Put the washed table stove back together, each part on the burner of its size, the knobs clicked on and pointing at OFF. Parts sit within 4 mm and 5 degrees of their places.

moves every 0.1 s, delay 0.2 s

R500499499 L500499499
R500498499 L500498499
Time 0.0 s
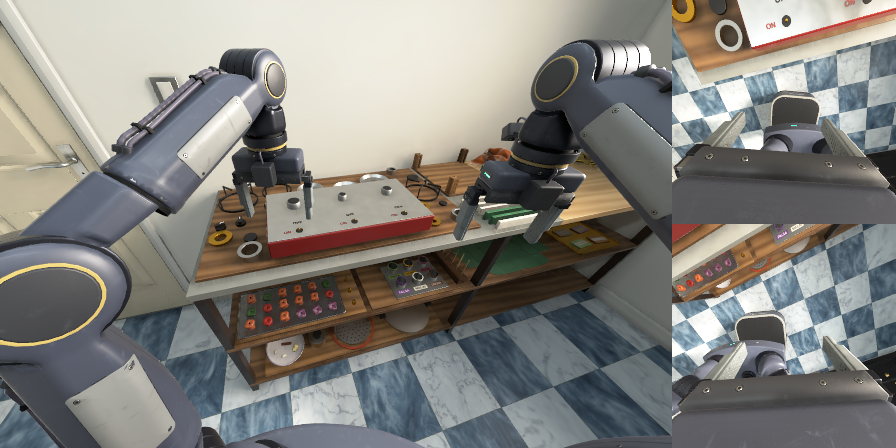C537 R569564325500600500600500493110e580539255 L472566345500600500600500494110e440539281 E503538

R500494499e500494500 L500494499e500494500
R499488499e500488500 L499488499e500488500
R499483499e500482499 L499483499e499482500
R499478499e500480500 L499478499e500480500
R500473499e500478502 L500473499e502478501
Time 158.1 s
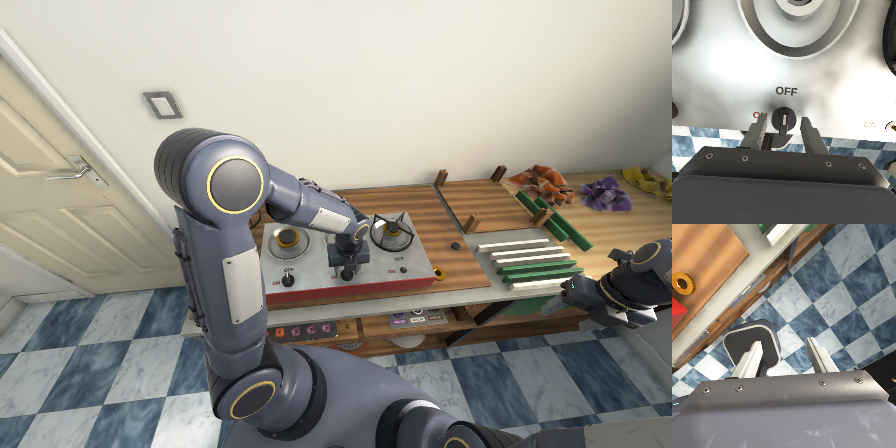C547 R631633296500600500588500452064e585536244 L509653337501600501599499511051e467537303 E519548

L499500499
hold
L499499499
L500493499
L502487500500501500500
L509484501500504500500
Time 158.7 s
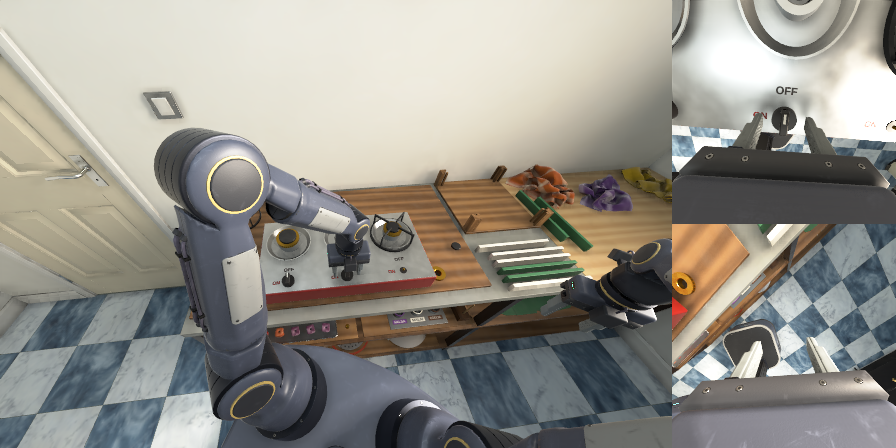C547 R631633296500600500588500452064e585536244 L509653337501600501599499511059e467537303 E519548

L519485502500506500500
L532491504500510500500
L542497506499513500500
L550501507499515500500
L552503507500515500500
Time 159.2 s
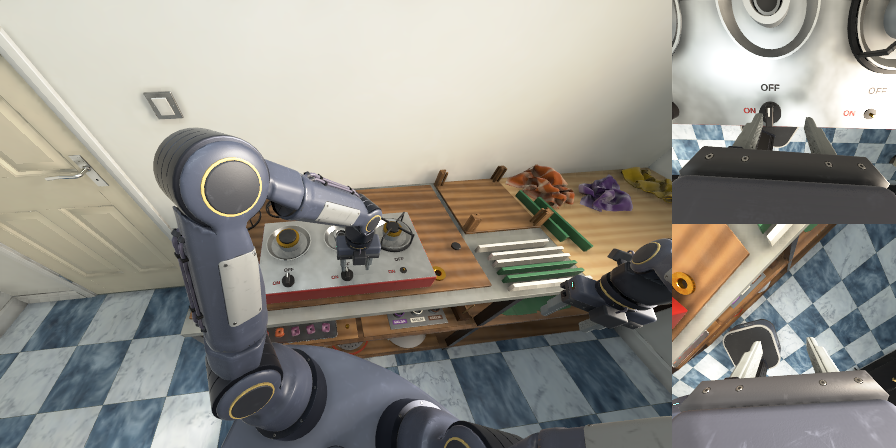C547 R631633296500600500588500452064e585536244 L517647338500600501600500503059e469537302 E519548

L551504507501515500500
L551505508500516499500
L551505508500516499500
L550504508500515499500
L550504507500515500500
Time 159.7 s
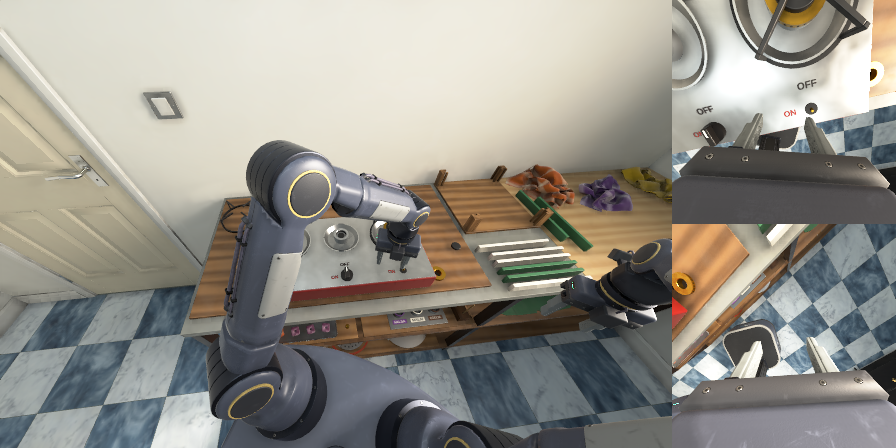C547 R631633296500600500588500452064e585536244 L545648343500600500597500474059e488546310 E519548

L550504507500516500500
L551505507501516499500
L550506508501515499500
L545510507500513499500
L537514506500511499500
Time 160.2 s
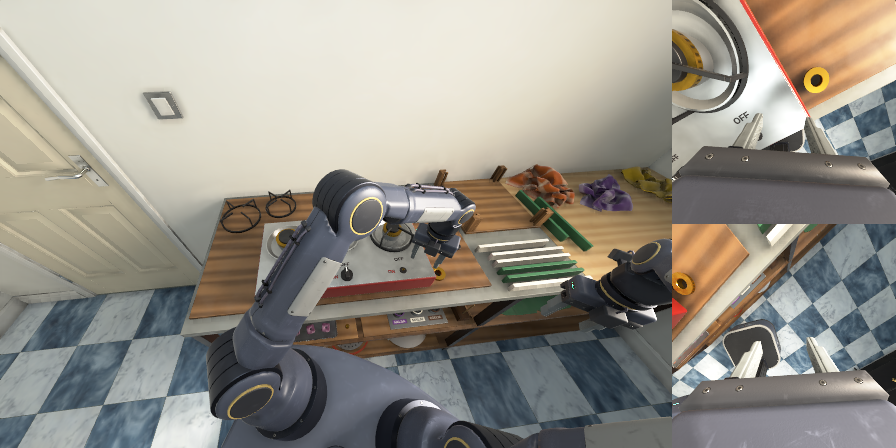C547 R631633296500600500588500452064e585536244 L572651347499600499585500447059e507562316 E519548

L524520504501508499500
L512523502501504499500
L504526501
L500525500
L498518500
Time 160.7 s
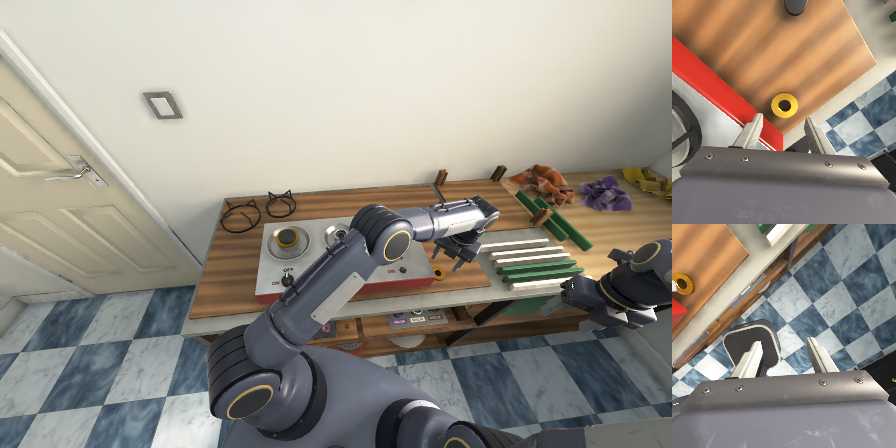C547 R630633296500600500588500452064e585536244 L589660349500600500574500433059e521581317 E519548

L498510499500500500500
L499503499
L499500499
hold
hold
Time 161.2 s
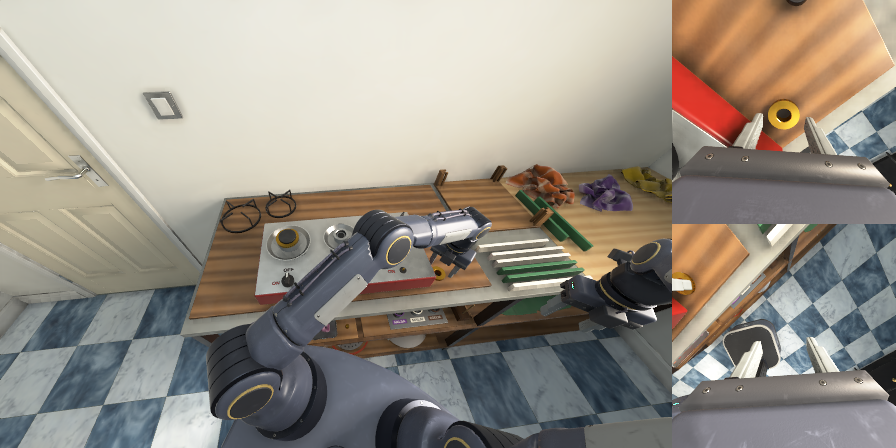C547 R631633296500600500588500452064e585536244 L589669349500600499574500433059e522585318 E519548

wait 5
L499505499501500500506
L498511499
L498515499
L498514500
L499511499
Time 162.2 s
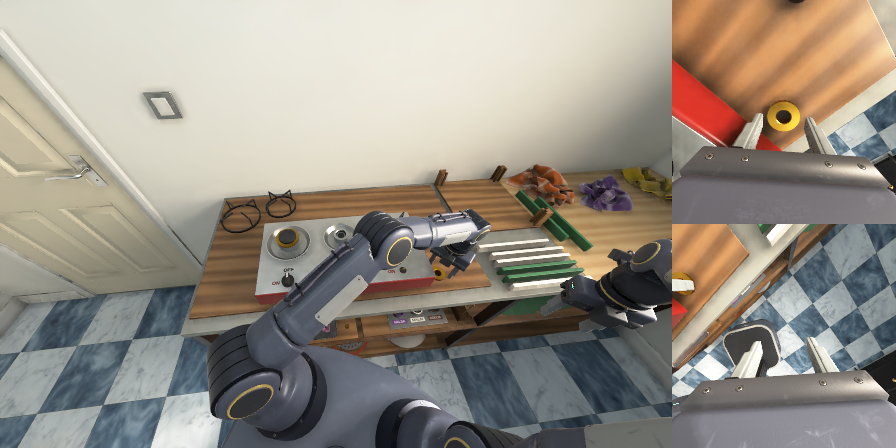C547 R631633296500600500588500452064e585536244 L589671349500600500574501433059e523586318 E519548

L499506499
hold
hold
hold
L499499499500500499460
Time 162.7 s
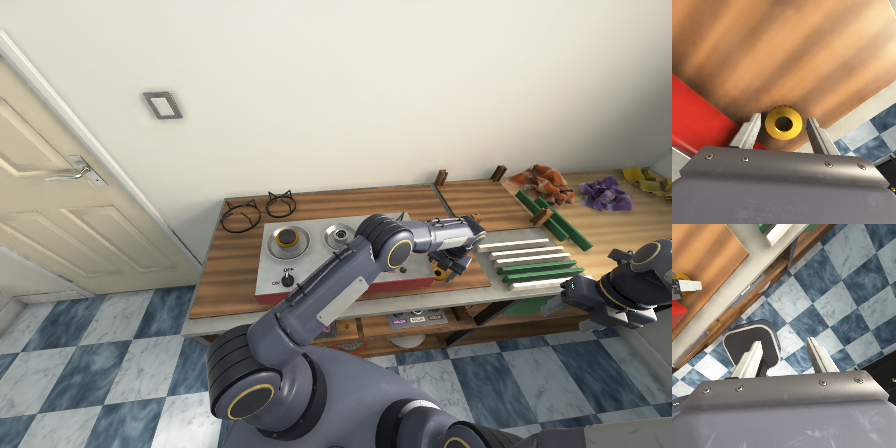C547 R631633296500600500588500452064e585536244 L589676349500600500574501433065e523588318 E519548

L499499499500500499460
L499499500500500500460
L499499500
hold
L499499499500500500460
L499499499500500500490
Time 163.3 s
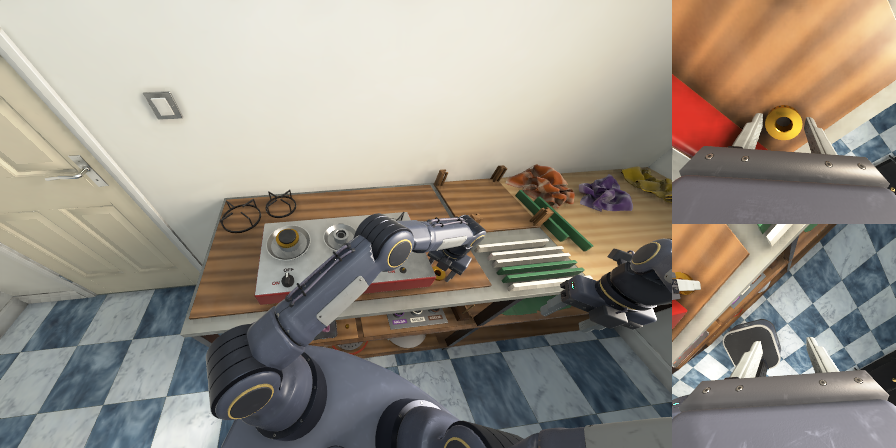C547 R631633296500600500588500452064e585536244 L589676349500600500574500433053e523588318 E519548

L499499499500500500490
L499495499500500500490
L499488499
L499476500
L499464499
L498455499
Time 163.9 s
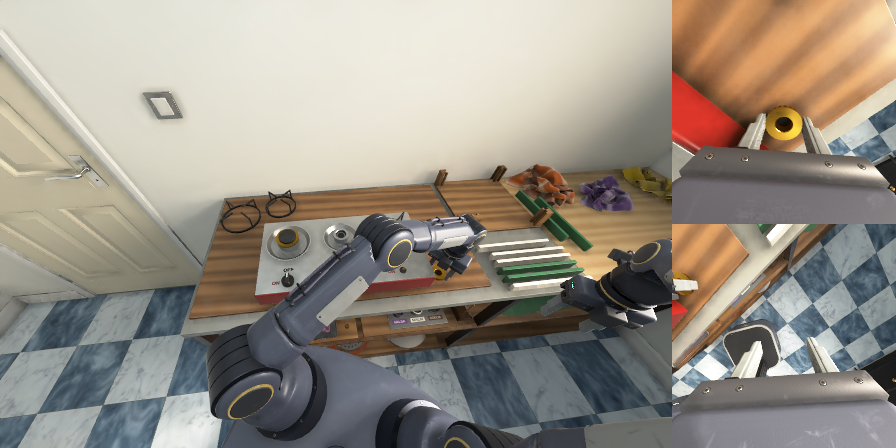C547 R631633296500600500588500452064e585536244 L589674349500600500574500433051e523587318 E519548

L498452500
L495457501
L492464501
L487470503
L481472504
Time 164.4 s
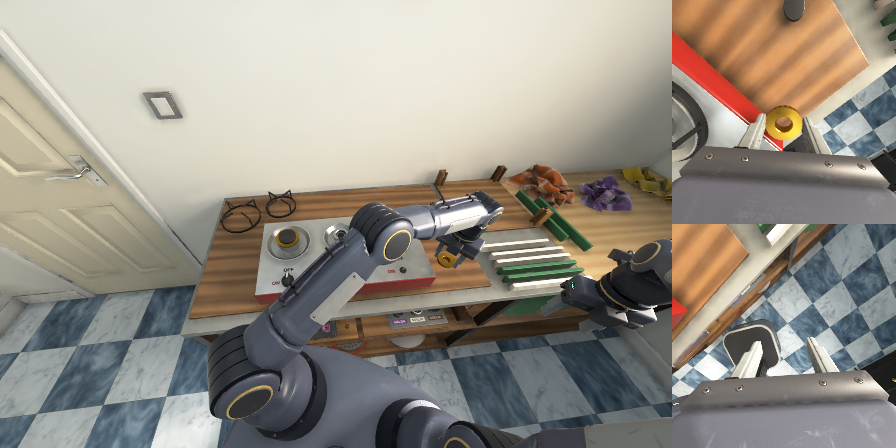C547 R631633296500600500588500452064e585536244 L589653350500600500574500433051e519578316 E519548

L475476506
L471480507
L465483510
L460486511
L455489512
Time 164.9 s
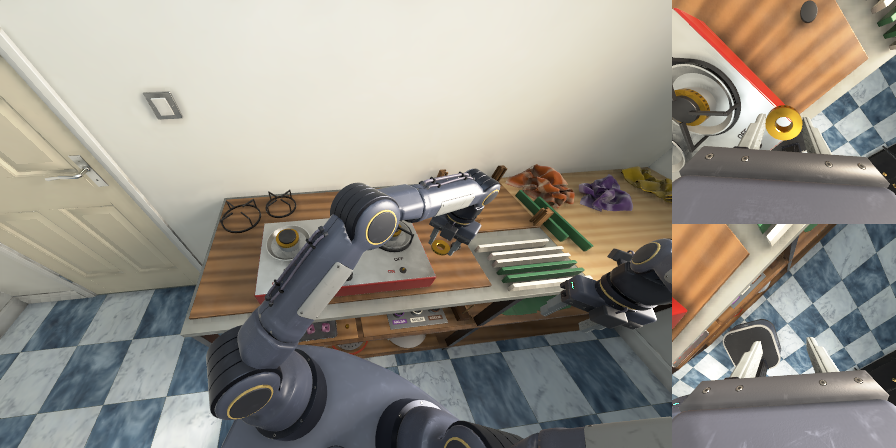C547 R631633296500600500588500452064e585536244 L579640352500600500574500433051e510566316 E519548

L450492513
L448495514
L448497514
L447499514
L446500515
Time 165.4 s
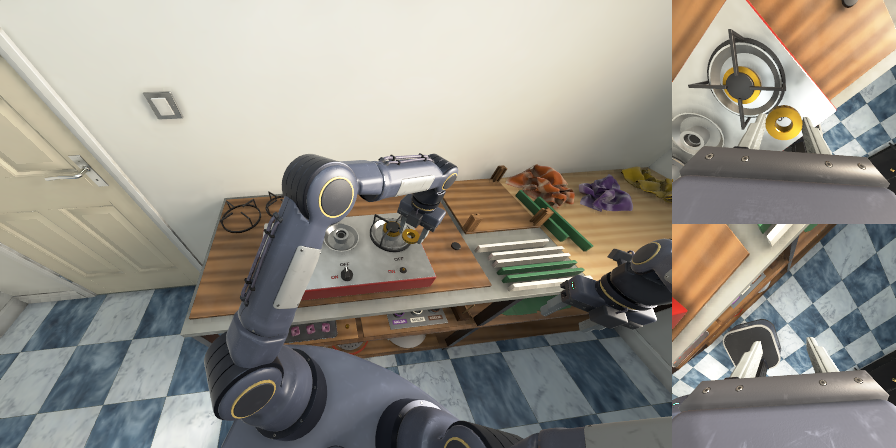C547 R631633296500600500588500452064e585536244 L555635359500600500574500433051e492554318 E519548

L446502515
L446503514
L448504514
L448506514
L454508512500499500500
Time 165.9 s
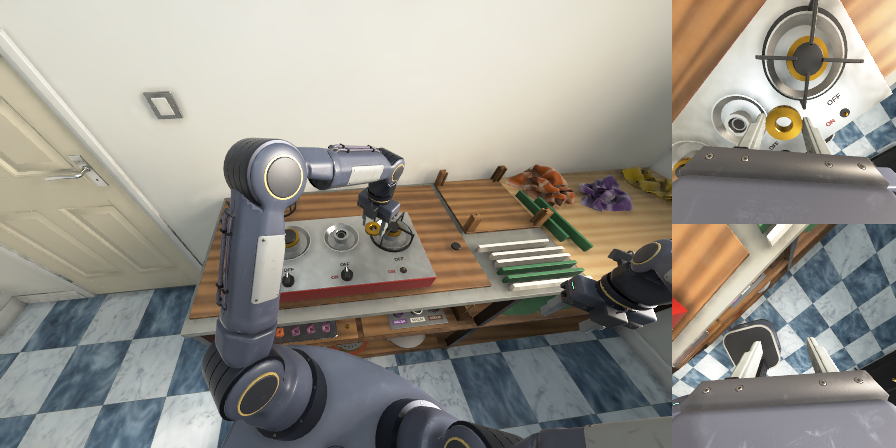C547 R631633296500600500588500452064e585536244 L527636367500600500574500433051e474547318 E519548

L465509509
L476509506
L488508503
L495505500
hold
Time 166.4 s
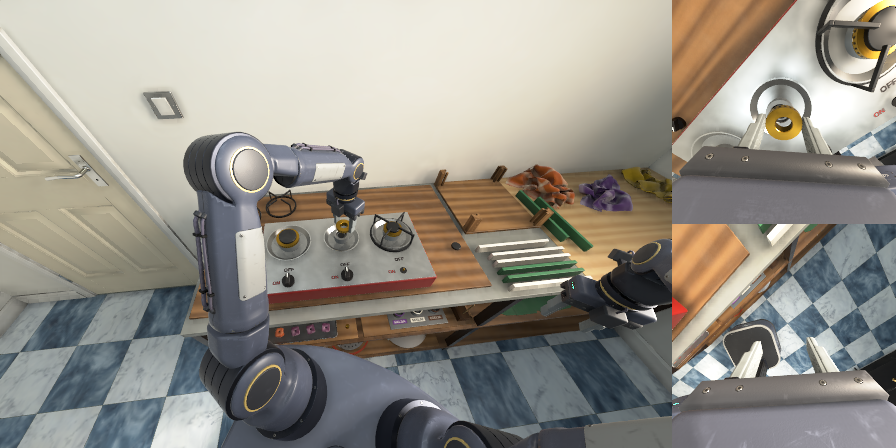C547 R631633296500600500588500452064e585536244 L507641373500600500575500434051e463546319 E519548

hold
hold
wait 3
L499506498500501500500
L499511498
L499512498
